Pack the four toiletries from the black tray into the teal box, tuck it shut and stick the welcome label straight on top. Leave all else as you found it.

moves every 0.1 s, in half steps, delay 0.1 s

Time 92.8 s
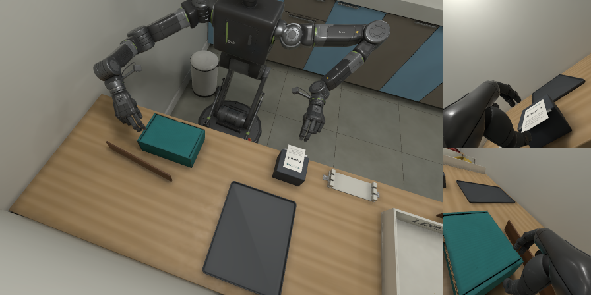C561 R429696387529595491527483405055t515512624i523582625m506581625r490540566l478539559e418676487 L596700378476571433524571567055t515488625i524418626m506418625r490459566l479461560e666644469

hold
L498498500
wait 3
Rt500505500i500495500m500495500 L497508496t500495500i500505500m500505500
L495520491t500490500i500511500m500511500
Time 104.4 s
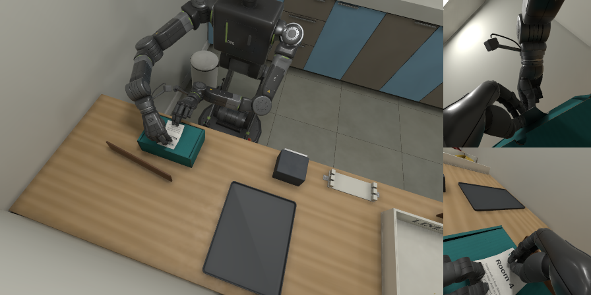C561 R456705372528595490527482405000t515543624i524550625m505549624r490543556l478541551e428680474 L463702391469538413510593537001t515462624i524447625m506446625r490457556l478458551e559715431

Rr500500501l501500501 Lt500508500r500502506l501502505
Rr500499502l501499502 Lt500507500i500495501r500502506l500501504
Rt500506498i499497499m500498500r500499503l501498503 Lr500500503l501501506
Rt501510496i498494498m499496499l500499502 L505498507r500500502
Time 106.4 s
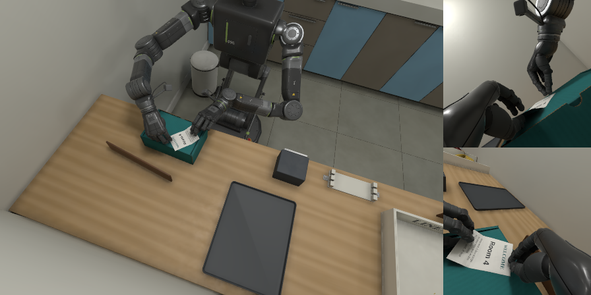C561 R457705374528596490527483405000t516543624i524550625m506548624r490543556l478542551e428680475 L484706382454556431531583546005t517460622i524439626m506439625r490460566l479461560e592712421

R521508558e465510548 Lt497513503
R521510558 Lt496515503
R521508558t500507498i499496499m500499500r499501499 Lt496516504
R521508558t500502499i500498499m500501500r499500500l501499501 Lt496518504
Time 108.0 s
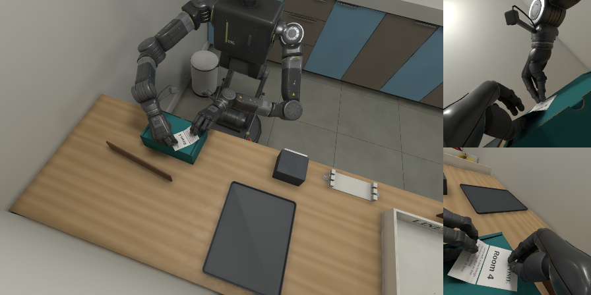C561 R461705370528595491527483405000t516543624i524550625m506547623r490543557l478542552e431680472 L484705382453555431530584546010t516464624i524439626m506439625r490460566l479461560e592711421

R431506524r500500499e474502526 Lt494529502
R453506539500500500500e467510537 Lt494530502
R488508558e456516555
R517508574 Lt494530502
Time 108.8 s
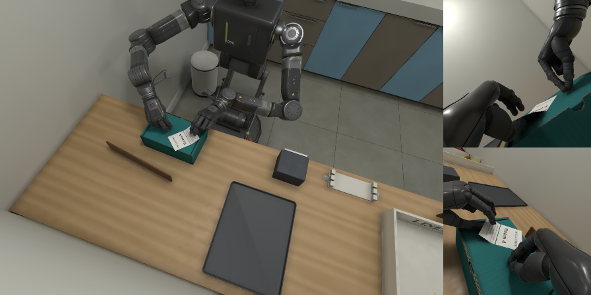C561 R455706391528596490527482405000t516543624i524550625m506547623r490543556l478542551e417683490 L483704382453555430530584546011t515466624i524439626m506439625r490460566l479461560e592711420

Rt500501499i499498499r500499503l501499502
Ri499498499m500501501l501499503 Lt495531501
R502506502r500499503l500499503 Lt495531501
Lt495532501
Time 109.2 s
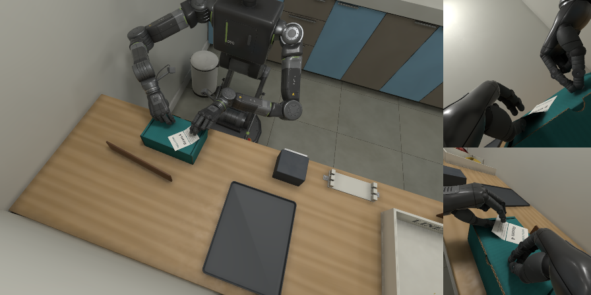C561 R457706397528595490527482405000t516542624i524551625m506548624r490542559l478540554e414684496 L483704382453555430530584546012t515467624i524439626m506439625r490460566l479461560e592711420

L504518499
L504506499500500498500
L504498501500502500500t495532501
L504500501500510500500
L504506501502520498500e533480489
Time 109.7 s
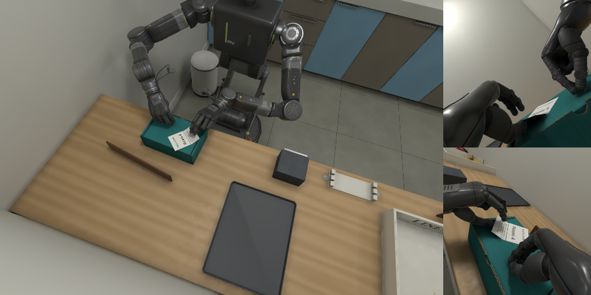C561 R457706397528595490527482405000t516542624i524551625m506548624r490542560l478540554e414684496 L483703382453554430530584545018t514473625i524439626m506439625r490460566l479461560e592711420

L504508499501532496500t497522501
L504510499503540495500t498520501
L504510497503542495500t498518501
Rt500503499 L502510498503542495500t499516501
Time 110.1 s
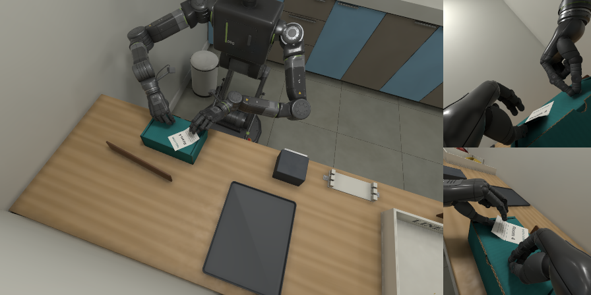C561 R457706397528595490527482405000t516542624i524551625m506548624r490542560l478540554e414684496 L483702382440555442539584538022t513476625i524439626m506439625r490460566l479461560e600706417

R503506504 L502510498503536495500t500515501
L500510498502526498500t500513501
L500510500502514498500t501512501
Rm500500501 Lt501510501
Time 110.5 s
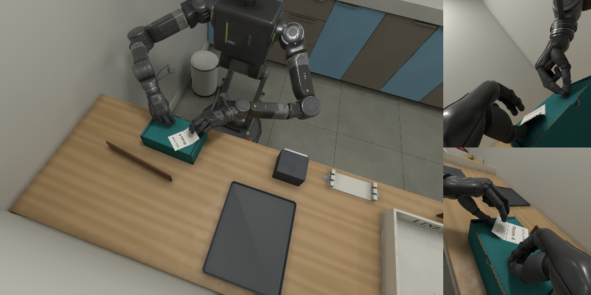C561 R457706397528596490527482405000t516542624i524551625m506548624r490542560l478540554e414684496 L483702382429557459549582528022t512477626i524439626m506439625r490460566l479461560e607700416

Lt502509500
Lt502508500
Lt502504500i500501500
Lt502495500i500505500m501505500
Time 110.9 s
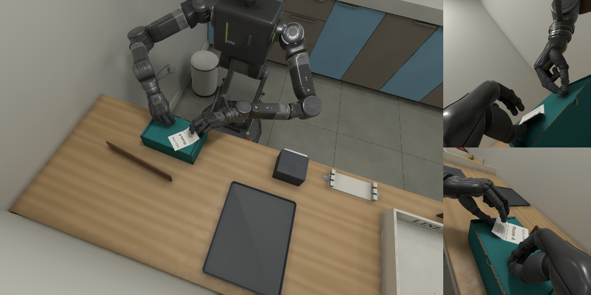C561 R457706397528596490527482405000t516542624i524551625m506548624r490542560l478540554e414684496 L483702382428557461550582527020t513475625i524439626m506439625r490460566l479461560e608699415

Rm500501501 Lt502493499
Lt501492499i500506500m500505500
Lt501493499i500506500m500505500
Li500506500m500505500
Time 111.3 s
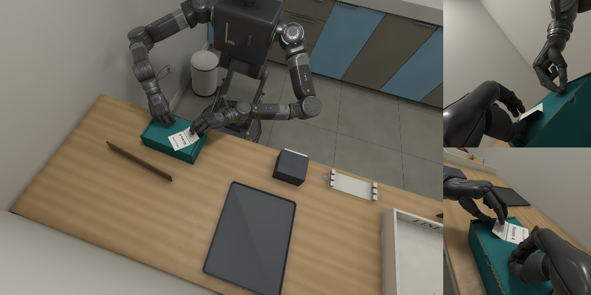C561 R457706397528596490527482405000t516542624i524551625m506548623r490542560l478540554e414684496 L483703382428558461551582528009t515468625i524444626m507444625r490460566l479461560e608699415

Lt500496500
Lt500496500m500503500
Lt500496500
Lt500495500
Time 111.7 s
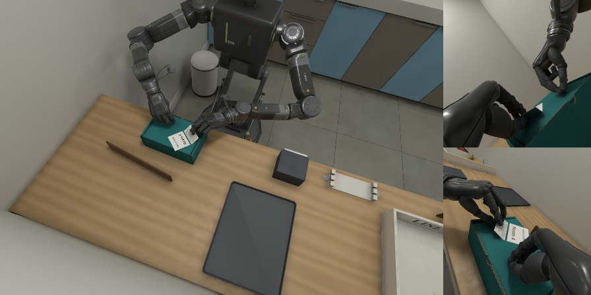C561 R457706397528596490527482405000t516542624i524551625m506548624r490542560l478540554e414683496 L482703382428558461551582528000t515463624i524449626m507449626r490460566l479461560e607699415

Lt500497500i499502499
Lt501492497i498507497m499505497r500500499l500500499
Lt501485494i497510496m499509495r500500497l501500497
Lt502480491i497512495m499511494
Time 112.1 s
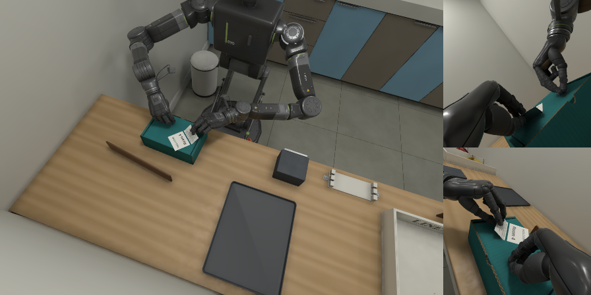C561 R457706397528596490527482405000t516542624i524551625m506548624r490542560l478540554e414683496 L483703382428558461551582528000t515462625i524449626m507449626r490460565l479461560e608699415

Li497511496r500500497
Lm498509495r500500497l501500497
hold
Rt499503500 Lt502480492i496509496r500500497
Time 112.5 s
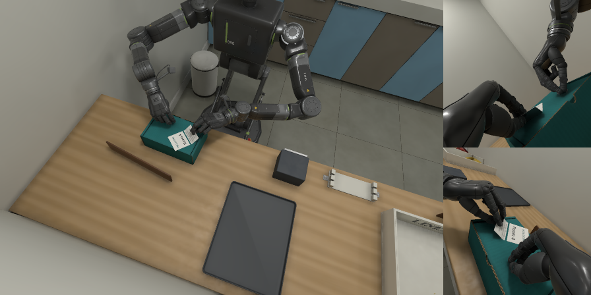C561 R457706397528596490527482405000t516542624i524551625m506548624r490542560l478540554e414683496 L482703382428558461551582528000t515461624i525451625m508451625r490460562l479461556e607699415

L498498502r500500497l500500498
Lm499508496l500500498
Rt500503499
Rt500505498i499496499m500499500r500499501 Li498508497r499499498l500499498
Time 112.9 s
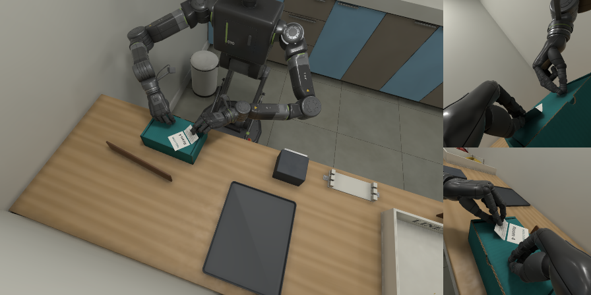C561 R457706397528596490527482405000t516542624i524551625m506548624r490542560l478540554e414683496 L482703382428558461550582528000t514462624i523452625m506451625r491460558l479461553e607699415

Rt500510496i498494498m500497499r500500499
Rt501512495i498493497r500501498l500501498
Rr500501497l501501498
Rm500497499l501501498 L498496500r500498499l500499499
Rr499501498l500501498 L496492499
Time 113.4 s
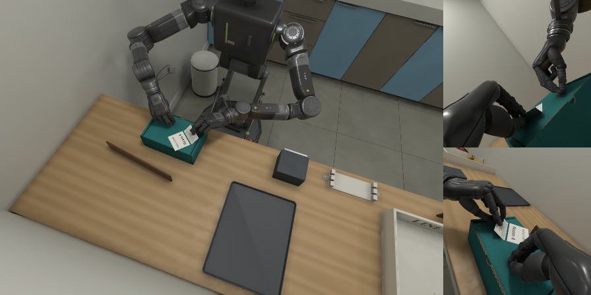C561 R457706397528596490527482405000t516544623i524550625m506548623r490542558l479541553e414683496 L482703382428558461550582528000t514462624i523452625m506451625r490459557l479460552e607699415

L494488499502500498500
L494488499501500496500e496470484
Rt499501500i499498499m500501501r500501498l500500499 L496486499501500496500
Rr500500501l501499501 L496486499
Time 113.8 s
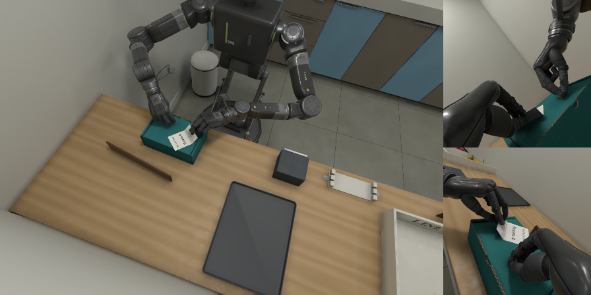C561 R457706397528596490527482405000t516544623i524550625m506548623r490543557l478542551e414683496 L481702382429559461552581528000t514462624i523452625m506451625r490457556l478459551e606696414

Rt499501499r500499502l501499502 L496486499502500498500
Rm500501501r500498503l501499503 L496486499502500498500
Rt500502499r500499503 L496486499501500496500
L494488499
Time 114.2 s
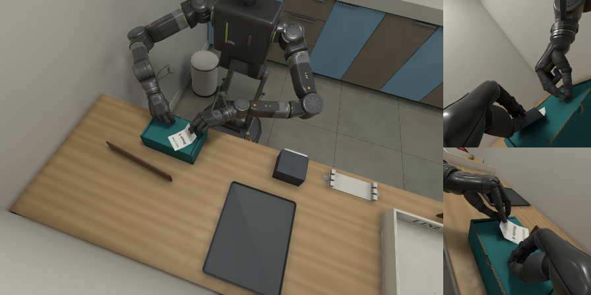C561 R457706397528596490527482405000t516542624i524551625m506548623r490542558l478541553e414683496 L480699381430561462553579530000t514462624i523452625m506451625r490457556l478459551e606692411

Rl500499501 L493486497502500498500
L493488497502500498500
L496488499501500496500
Rt500502499 L496488499
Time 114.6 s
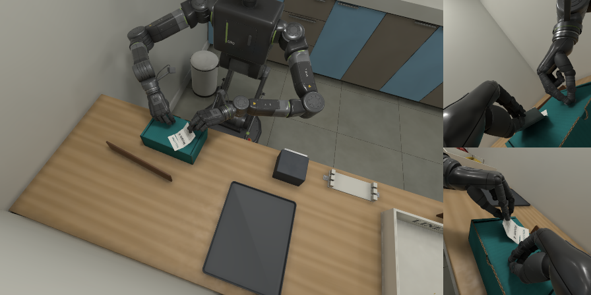C561 R457706397528596490527482405000t516542624i524551625m506548623r490542560l478540554e414683496 L479697381432563463555578531000t514461624i523452625m506451625r490457556l478459551e604687410

L496488499502500498500
L496488499502500498500
L496486499501502496500
L498486500
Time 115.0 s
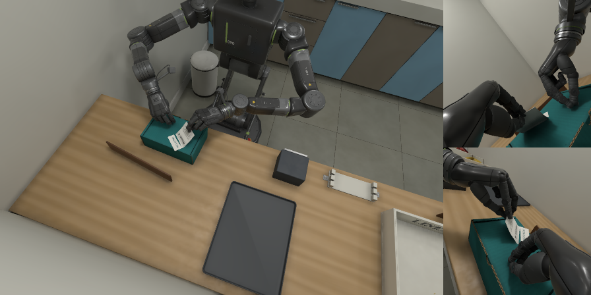C561 R457706397528595490527482405000t516542623i524551625m506548623r490542560l478540554e414683496 L478695380433565463557576532000t514461624i523452625m506451625r490457556l478459551e603684408

L498486500502500498500
L500488500
hold
R502498502500500500500 L502498502
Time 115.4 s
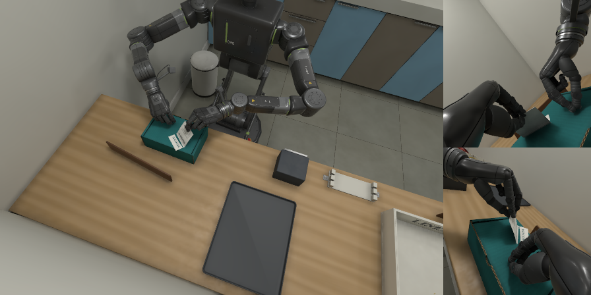C561 R458706397528595491527482405000t516542623i524551625m506548623r490542560l478540554e414683496 L477693380435567465559574532000t515462624i523451625m506451625r490457556l478459551e602680407

Rt500502499m500502501
hold
hold
hold
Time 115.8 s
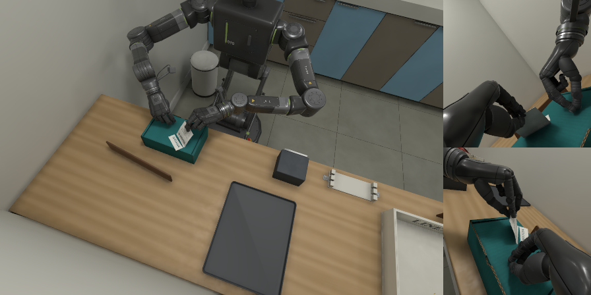C561 R458706397528595491528482405000t516542623i524551625m506548623r490542560l478540554e414683496 L477693380435567464558574532000t515461624i523451625m506451625r490457556l478459551e602680407

hold
R499492496 L500496500500500498500
R499488490m500501501 L498494498501498494500
R496484474 L493490495505496491500t502479492l500499500
R494486458 L489490494506496489500
R492494447 L487490494506496487500
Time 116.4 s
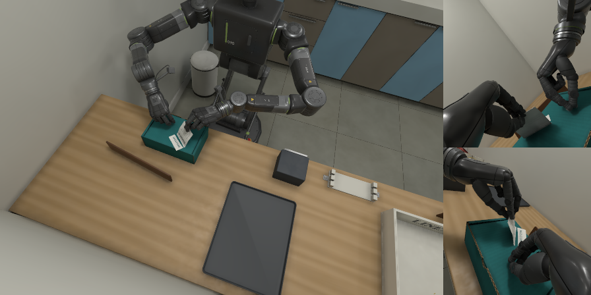C561 R457704394528595491527483405000t516542623i524551625m506549624r490542560l478540554e415683494 L477693379437570465561572534000t515461624i523451625m506451625r490457556l478459551e601677406

R492502449 L487492494508496487500
R495512466 L487492494508498485500
R498518488 L489490494510500484500
R500520500 L491490495508500487500
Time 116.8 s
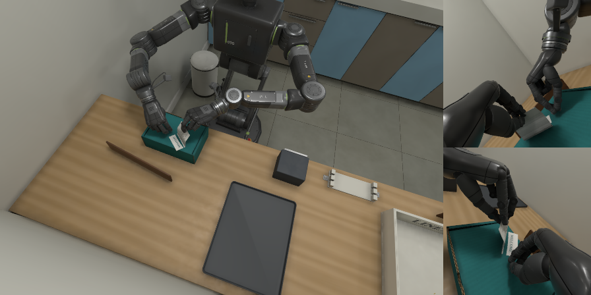C561 R455705384529595491528483405000t516542623i524551625m506549624r490542560l478540554e420683485 L473692377447578468567562540000t515461624i523451625m506451625r490457556l478458551e594664404

R501520504m500501501 L493492495506500489500
hold
R499520504t500504499i499497499m500500501l501500501 L498496498
Rt500509497i499495498m500498500l501501500
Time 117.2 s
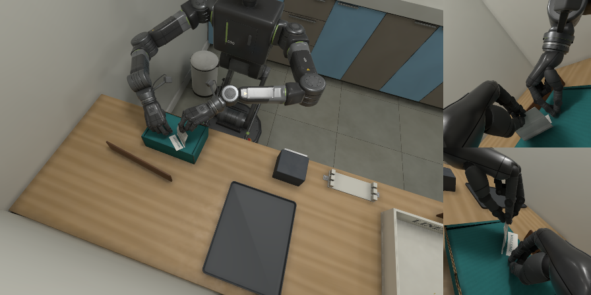C561 R455706383528595489528481406000t516542623i524551625m505548623r490542560l478540554e421683485 L472691377452583471571556542000t515461624i523451625m506451625r490457556l478458551e592659404

Rt501511496i498494498m500497500r500500498l501501498
Rr500501497
Rt500511497 L500494500
Rr500501498l500501498 L498492498
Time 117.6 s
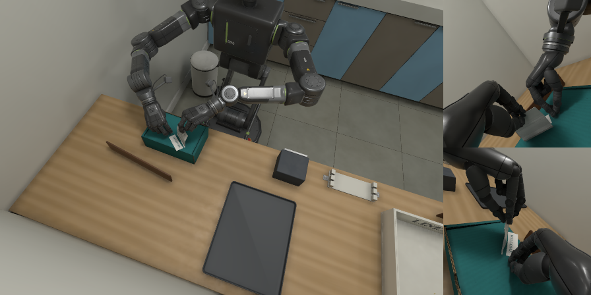C561 R455706383528595489528481406000t516543623i523551625m506547622r490542558l479541553e421683485 L472691377452583471571556542000t515461624i523451625m506451625r490457556l478458551e592659404

Ri499493497r500501498 L496488499
L496486499
L496482499
L496490499
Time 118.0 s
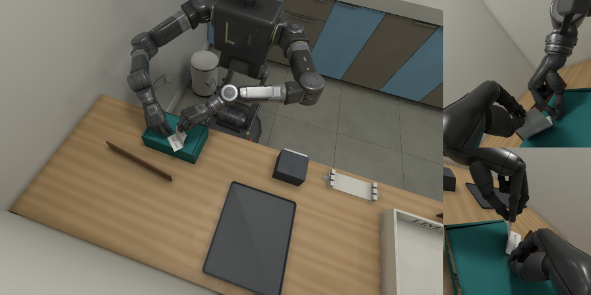C561 R455706383528595489528481406000t516544623i525550625m506547622r490543556l478542551e421683485 L471689376452583471571556542000t514461624i523451625m506450626r490457556l478458551e591658404

L493490497
L493490497
L494488499
L494488499
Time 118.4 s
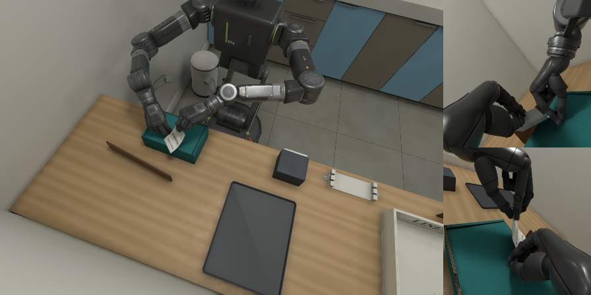C561 R455706383528595489528481406000t516544623i525550625m506547622r490543556l478542551e421683485 L470687375452583471571556542000t514461624i523451625m506450626r490457556l478458551e590656404

L493488497
L495488497
L495488497
L494488499
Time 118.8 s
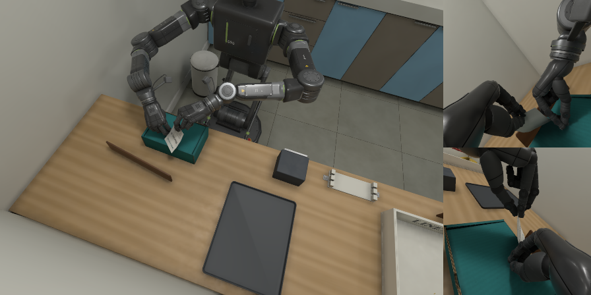C561 R455706383528595489528481406000t516544623i525550625m506547622r490543556l478542551e421683485 L469685374452583471571556542000t514461624i523451625m506450626r490457556l478458551e588655404

L494488499e490484501
L494490499
L495488497
L495488497
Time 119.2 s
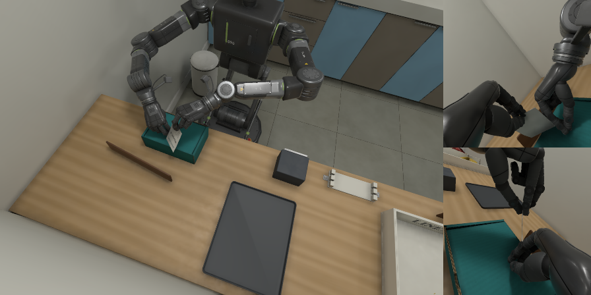C561 R455706383528595489528481406000t516544623i525550625m506547622r490543556l478542551e421683485 L468683374452583471571556542000t514461624i523451625m506450626r490457556l478458551e587652405

L496488499
L496492499
hold
hold
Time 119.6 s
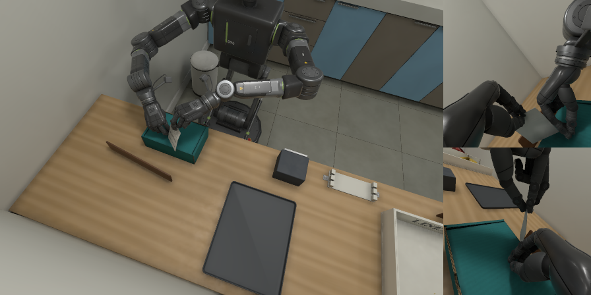C561 R455706383528595489528481406000t516544623i525550625m506547622r490543556l478542551e421683485 L467681373452583471571556542000t514461624i523451625m506450626r490457556l478458551e586651405

hold
R497512507 L504488501
R497504508 L507478503498498500500
R496490511 L504484516489486508500t501480492i498508497m499510494
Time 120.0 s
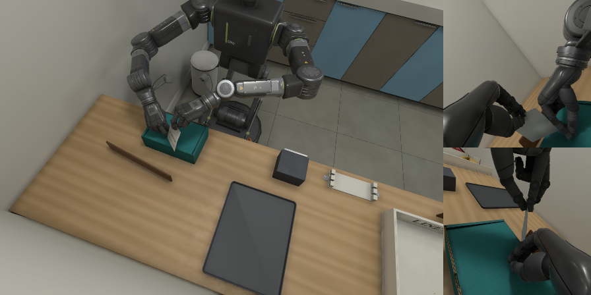C561 R455706384528595490528482406000t516544624i525550625m506548623r490543556l478542551e421683485 L467680373452583471571556542000t514461624i523451625m506450626r490457556l478458551e586650405

R492478511m500496499 L500498530480472515500
R480468515i497494498 L496506541473462522500
R469466521 L493506546471460524500e452572501
R453472525500502500500 L491510546470460527500e434564508
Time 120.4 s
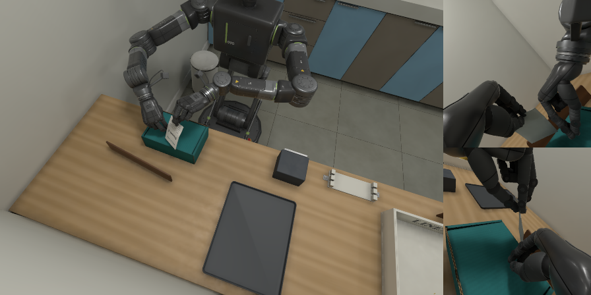C561 R452701386528595491527483405000t516544624i524551626m506548624r490543556l478542551e419681486 L467679378451571450555570546000t513461624i524452625m503450625r490457556l478458551e584660404

R441474525 L491514546469458525500
R437480525502502500500t500506498i499495498m500499499r500501499l500501499 L488516544471458524500
R439480525t499501500i500497499m500501501r499500500l501500500e485486522 L488516544471460524500
R451482521500502500500t500500499i500498499r500499502l501499502e486486518 L493512535475466520500
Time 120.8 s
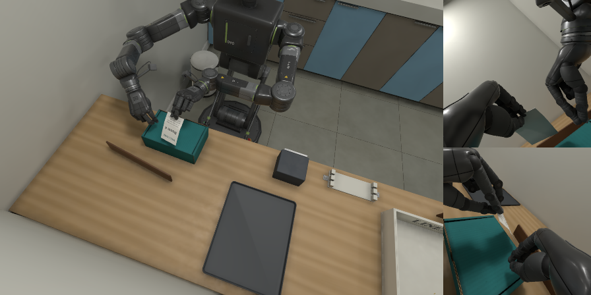C561 R440697391528595491526483405000t516543624i524551626m506548624r490544556l478542551e416679491 L465681386458550424528586542000t513461624i524452625m503451625r490457556l478458551e570673407

R462486518m500501501r500498503l501498503e490488514 L496508529480474515500
R483492511r500498503l500499503 L500504514489486510500
Rr500499502 L501502506
R504498499
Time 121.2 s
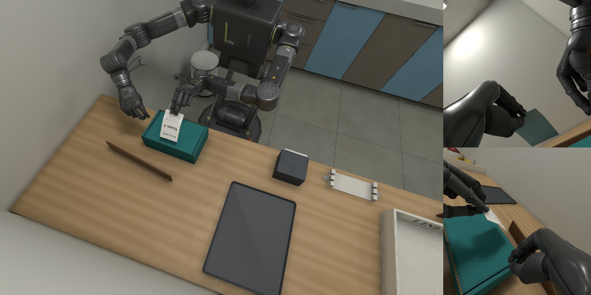C561 R433695394528595490525482405000t516542623i524551625m506548625r490541559l478540554e413677495 L464682390467537413513593535000t513461624i524452625m503451625r490457556l478458551e557679412

Rr500500501l501500501
Li497509496m502511493
hold
hold
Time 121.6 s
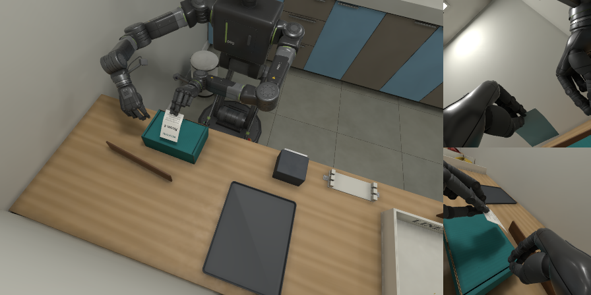C561 R433695394528595490525483405000t516542623i524551625m506548625r490541560l479540555e413677494 L464682390467537413513593535000t513461624i525452625m503451625r490457556l478458551e557679412

hold
L504498501
Rm500501500
hold
Ri499498499 Li495510496m502511494
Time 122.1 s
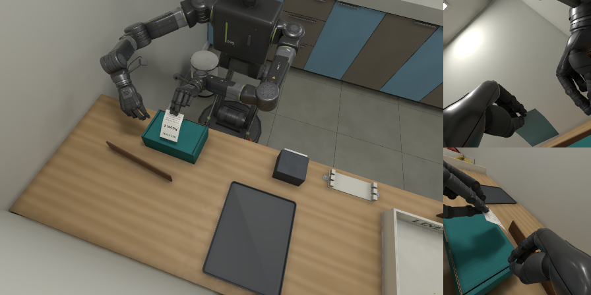C561 R433695394528595490525483405000t516542623i524551625m506548624r490541560l479540555e413677495 L464682390467537413513593535000t513461624i525452625m503451625r490457556l478458551e557679412

hold
L504506501500500502500
L507518503501500506500
R514500496 L509530505503500508500
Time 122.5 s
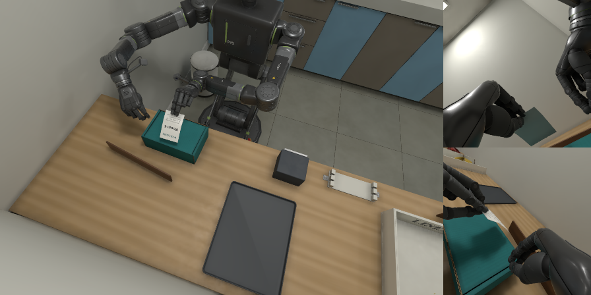C561 R433695394528595490525483405000t516542623i524551625m506549624r490541560l479540555e413677495 L464683390466537413512593535000t512461624i522451625m502451625r490457556l478458551e557680412

R532502483 L507536507503500508500
R554508470 L507536509e497520507
R573512457 L508534513e497514505
R582514452 L508528515
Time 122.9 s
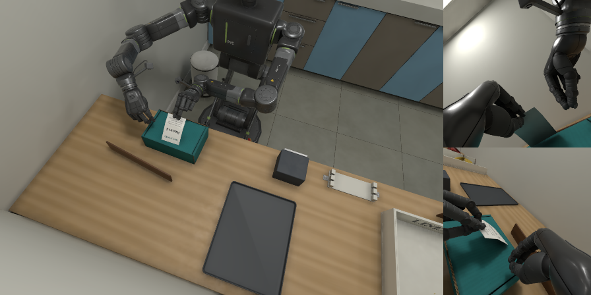C561 R440696389528595490525483405000t516542623i524551625m506549624r490541560l479540555e415677491 L465691392465537414508593536000t512461624i522451625m502451625r490457556l478458551e558685413

R584514451 L509528517
R576516456500502500500 L509530519
R560522467 L509532517
R536524481 L506526513e504530512
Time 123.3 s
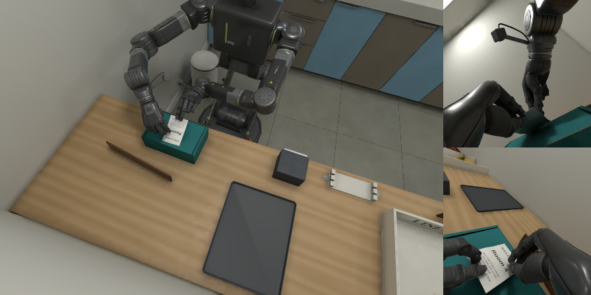C561 R456700379528595491525483405000t516542623i524551625m506549624r490541560l479540555e422679481 L467698395465537414508593536000t512461624i522451625m502451625r490457556l478458551e557689414

R517526491t500502499m500500501 L503524508e506532513
R506522499m500500501 L503514506e505524509
R502518502m500499500 L502504502
R502514502m500501500
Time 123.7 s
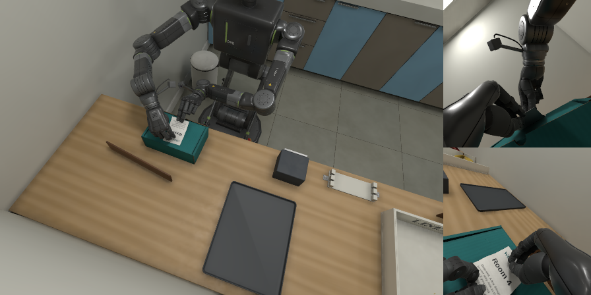C561 R459705377528595490525483405000t516542623i524551625m506548624r490541560l479540555e425681479 L467702397465537414509593536000t512461624i522451625m502451625r490457556l478458551e558694417

L502498500
Rm500501501
hold
hold
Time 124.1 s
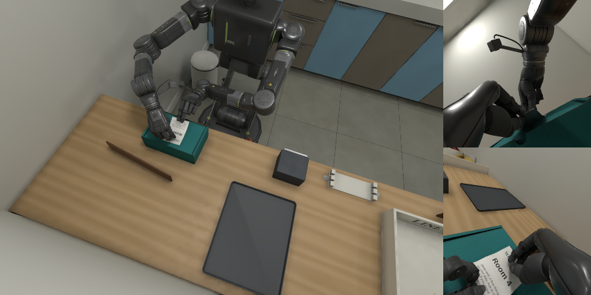C561 R459705377528595489525482405000t516542623i524551625m506547623r490541560l479540555e425682479 L467702397465537414509593536000t512461624i522451625m502451625r490457556l478458551e558695417

hold
hold
L504498497
Rm500502502 Lt502479491m503511493
Ri499497500
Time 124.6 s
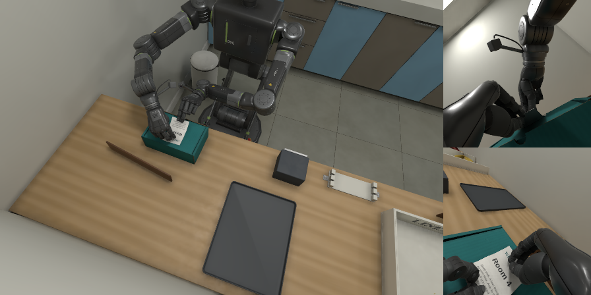C561 R459705377528595489525482405000t516542623i524551625m506547623r490541560l479540555e425682479 L467702396465537414509593536000t512461624i522451625m502451625r490457556l478458551e558695417

hold
Lm501508495
hold
Lt500489496i500505498m500504498
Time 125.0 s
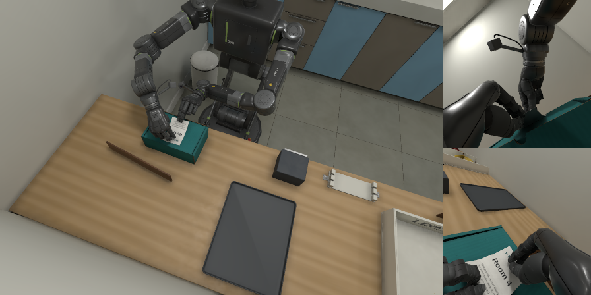C561 R459705377528595489525482405000t516541623i524550626m506547623r490541560l479540555e425682479 L467702396465537414509593536000t513461624i522451625m506451625r490457556l478458551e558695417

Lt500501500i500501500m498501500
Li500499500m498499500
Lt500501500i499497501m499499500
Lt500501500i500496501m500497500
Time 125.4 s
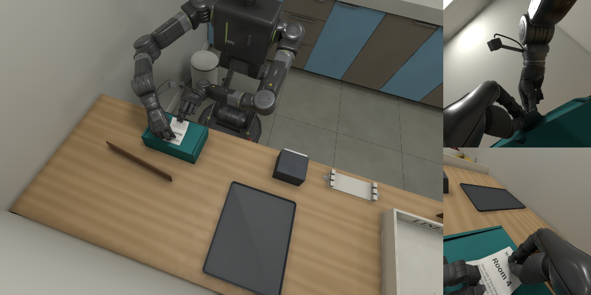C561 R459705377528595489525482405000t516541623i523550626m506547623r490541560l479540555e425682479 L467702396465537414508593536000t512463624i522452625m506450625r490457556l478458551e558695417

Lt500502500i500496501m499497500
Lt501509500i500487500m500490500r500500503l501502503
Lt502510500i501487501m500490500r500501504l500501503
Lt503509500i502488501r500502507l501503504
